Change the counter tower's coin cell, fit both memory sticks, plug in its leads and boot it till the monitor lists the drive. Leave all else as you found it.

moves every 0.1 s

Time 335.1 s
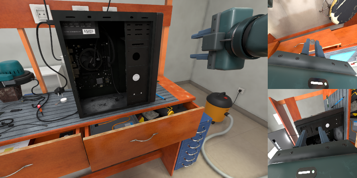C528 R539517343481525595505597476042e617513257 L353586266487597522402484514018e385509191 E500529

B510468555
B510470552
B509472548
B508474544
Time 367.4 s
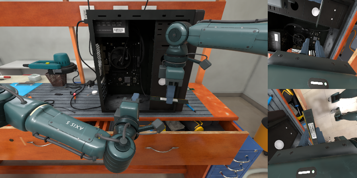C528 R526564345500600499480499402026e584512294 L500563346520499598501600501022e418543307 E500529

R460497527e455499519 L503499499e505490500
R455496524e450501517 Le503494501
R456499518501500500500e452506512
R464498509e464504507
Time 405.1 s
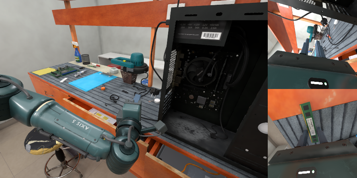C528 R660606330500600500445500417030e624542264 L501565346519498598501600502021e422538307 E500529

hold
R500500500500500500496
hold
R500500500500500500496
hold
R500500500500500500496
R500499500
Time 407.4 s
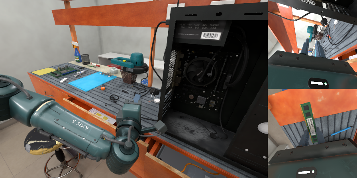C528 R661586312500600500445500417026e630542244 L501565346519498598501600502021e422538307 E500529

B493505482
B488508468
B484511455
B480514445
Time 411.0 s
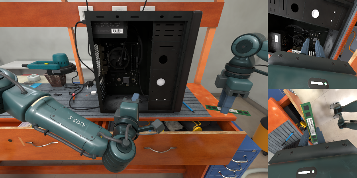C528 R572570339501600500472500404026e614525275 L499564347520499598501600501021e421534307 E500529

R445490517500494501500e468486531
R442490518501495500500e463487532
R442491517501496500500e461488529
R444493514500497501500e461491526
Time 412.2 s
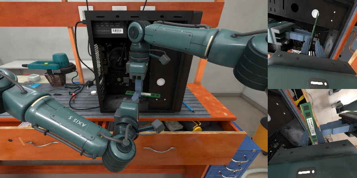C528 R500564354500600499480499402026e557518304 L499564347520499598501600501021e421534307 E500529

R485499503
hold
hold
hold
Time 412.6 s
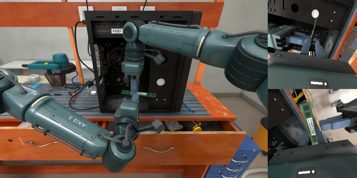C528 R497563354500600500480500402026e552518304 L499564347520499598501600501021e421534307 E500529

hold
hold
L499500500
hold
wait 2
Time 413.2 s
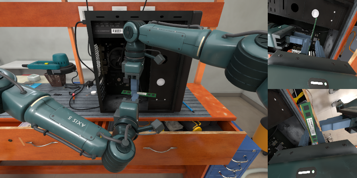C528 R497563354500600500480500402026e552518304 L499564347520499598501600501021e421534307 E500529

L505498503
L511496506499501500494
L512496508
L511497508
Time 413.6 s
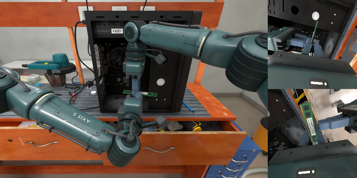C528 R499563355501600501480501402026e553518304 L502563349520499598501600500015e423533307 E500529

R495499497 L509499510
L507499511
hold
hold
hold
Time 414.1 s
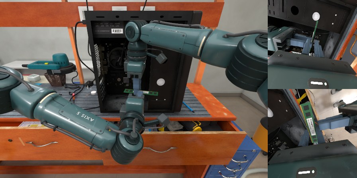C528 R499563357501600502480502402026e553518304 L503563350519499598501600501016e424533307 E500529

L505500508500502501484
hold
hold
hold
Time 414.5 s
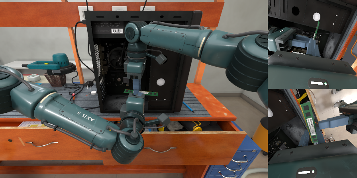C528 R499564357501600503480503402026e553518304 L503562350519498598501600502000e425533307 E500529

hold
hold
L503502502
L502502497499502500520
L502502493
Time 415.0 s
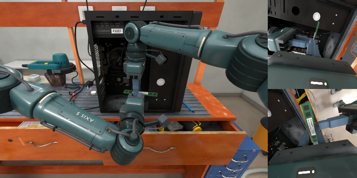C528 R499564356501600501480502402026e553518304 L503562349519498598501600502000e424533307 E500529

L502502491
R500500500500500500500 L499501493
hold
hold
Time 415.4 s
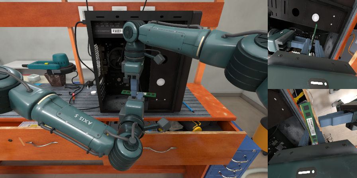C528 R497563354500600500480500402026e552518304 L503563346521499598501600501020e424533307 E500529

R500500500
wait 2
L501500503500500500496
L502500507
L502500509
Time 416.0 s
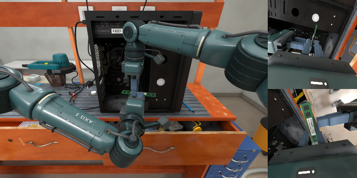C528 R497563354500600500480500402026e552518304 L504563348521499598501600501016e424533307 E500529

L502500509
L502500509
L502500507
L501500504
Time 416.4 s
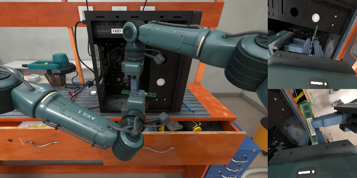C528 R497563354500600500480500402026e552518304 L505563352521499598501600501016e425533307 E500529

hold
hold
L500500500500500500484
hold
hold
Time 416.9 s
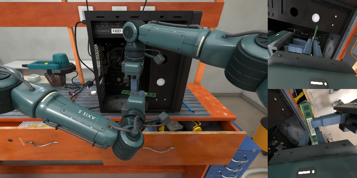C528 R497563354500600500480500402026e552518304 L505563352521499598501600501005e425533307 E500529

hold
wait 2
L500499500500500500500
R500501500500500500516
hold
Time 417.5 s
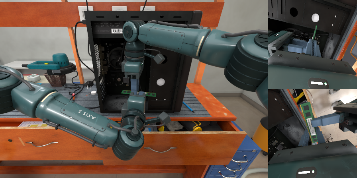C528 R497563354500600500480500402027e552518304 L505563352521499598500600501002e425533307 E500529

hold
hold
hold
hold
R501491500
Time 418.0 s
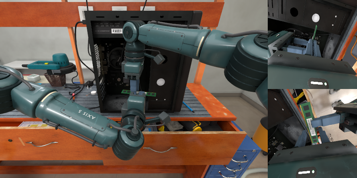C528 R497563354500600500480500402042e552518304 L505562352521499598501600501002e425533307 E500529

R504481500501500500518
R508470500504498500500
R513463500509496500500 L500499500
R517465499516493500500e531475486 L500497500499500495500
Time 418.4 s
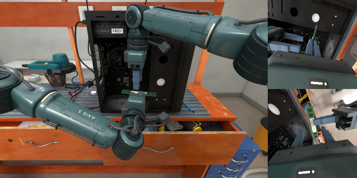C528 R501552354500600507483507402060e555512301 L505562352521499598501600501002e425533307 E500529

R518472498522491500500e542476482 L500495500497500488500
R519475497525489500500e547480480 L500492500496500480500
R519475497527488500500e548485477 L499488501495499474500
R518475497527488500500e545490477 L498486504495499471500
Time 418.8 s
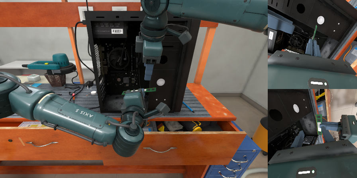C528 R509540353496590543498543410060e575503293 L504559352520500598528596495002e422537307 E500529

R517475497526489500500e541495477 L497485508496498470500
R513474498525490500500e535498479 L495484512497496469500
R506473500525490501510e528500482 L494484513497495469500
R488469504525492503500 L494484514498496470500
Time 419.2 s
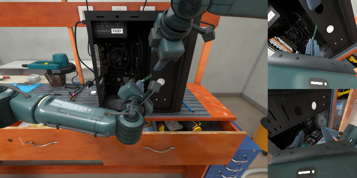C528 R514528353486567573510574434064e590502283 L503552357515497599568572492002e420544307 E500529

R471465508526494504500 L494484514498496469500
R460464510524496505500 L493485514497495469500
R457463511523497506500 L493485514497495470500
R458463511523497506500e471492509 L494485515498496471500
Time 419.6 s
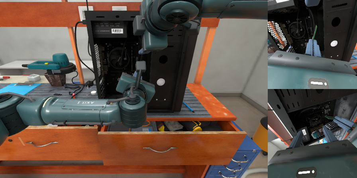C528 R499512357477535591508594466070e584499285 L500545363506497600594533495002e421551308 E500529

R459464511523497505496e470494509 L494486517498496472500
R462467514521497505500e470498511 L496489523499496479500
R467473517517497505496e472502512 L497493531500497487500
R479484523510498503500 L498496538501497494500
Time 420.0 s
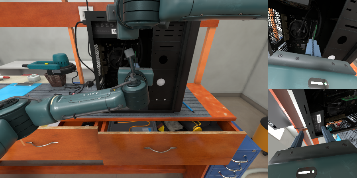C528 R482498363471504596501600496062e571498290 L498540373499498600600501501002e425554308 E500529

R489494527505500501496 L500499542502498498500
R493499530 L500499544502498500500
R494501529 L500499542502498501500
R496500522 L500499532502499501500
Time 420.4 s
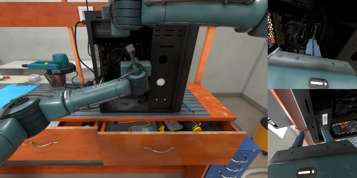C528 R478497375471500596500600500058e564502294 L498540392495495600600499505002e431554309 E500529

R498499514 L500500521502499501500
R499500506 L500499510
hold
hold
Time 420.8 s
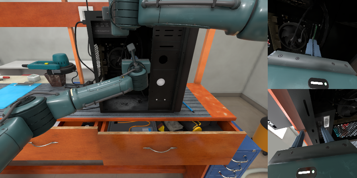C528 R477497379471500596500600500058e562503295 L497540398494494600600499506002e434553309 E500529

hold
R500500500500500500460 L500500509501500500500
R500500500500500500460 L500500518502500500500
R500500500500500500460 L500501520502501500500
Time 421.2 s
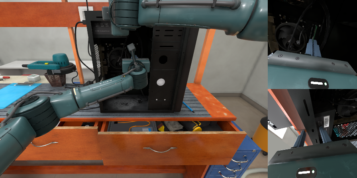C528 R477497379471500596500600500045e562503295 L497540403494492600600499506002e436553309 E500529

R500500500500500500460 L500501518502501500500
R500500499500500500460 L500500513
R500499500 L500499507
L500499503
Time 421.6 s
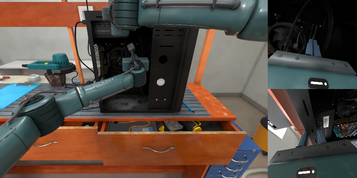C528 R477497379471500596500600500030e562503295 L497540408495490599600499505002e439553310 E500529

hold
hold
L500500499
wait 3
R500497499
hold
hold
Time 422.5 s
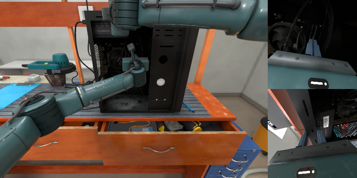C528 R477497379471500596500600500030e562503295 L497540408495491599600499505002e439553309 E500529

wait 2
L499500500
hold
L500499500
L500499500
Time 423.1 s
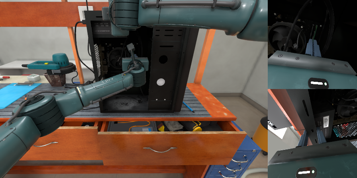C528 R477497379471500596500600500030e562503295 L497540408495491599600499505002e439553309 E500529

hold
hold
hold
hold
L500499500
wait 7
L501499500
L502499500
hold
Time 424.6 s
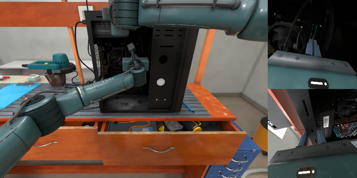C528 R477497379471500596500600500030e562503295 L497540408495491599600499505002e440553309 E500529

L502499500
L503499499
hold
L502500500
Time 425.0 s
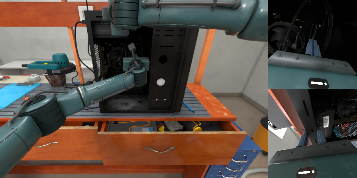C528 R477497379471500596500600500030e562503295 L498540408495491599600499505002e440553309 E500529

L502500500
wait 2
L501501500
L501503500
L500504500
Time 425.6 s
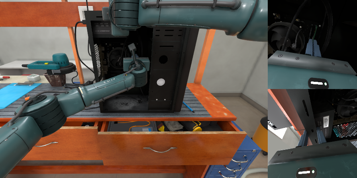C528 R477497379471500596500600500030e562503295 L498540408495490599600500505002e441553309 E500529

L500505500
L499505500
L499504500
L499502500
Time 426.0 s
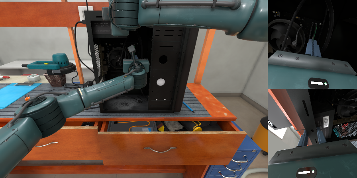C528 R477497379471500596500600500030e562503295 L498541408495490599600499505002e440554309 E500529

L499503500
hold
hold
L500501501
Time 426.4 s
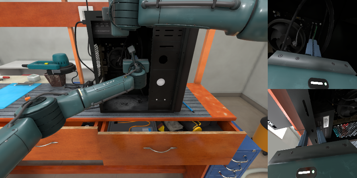C528 R477497379471500596500600500030e562503295 L498542408495490599600499505002e440554309 E500529

L500500501
L501498501
L501496500
L501495500
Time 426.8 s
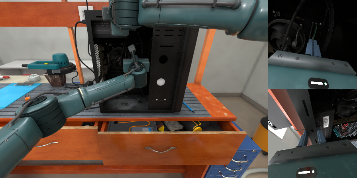C528 R477497379471500596500600500030e562503295 L498541408495491599600499505002e440553309 E500529

hold
L500495499
R500497499 L499495499
L498496500
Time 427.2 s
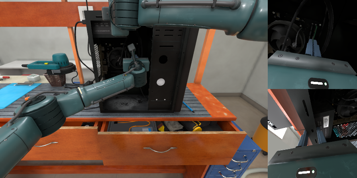C528 R477497379471500596500600500030e562503295 L498541408495491600600499505002e440553309 E500529

L498498500
L498498500
L498498500
L497498500
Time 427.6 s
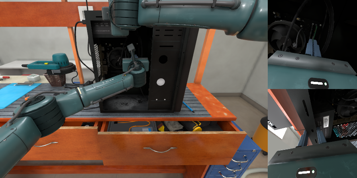C528 R477497379471500596500600500030e562503295 L498541408496491599600499504002e439553309 E500529

hold
L496498500
hold
L497499500
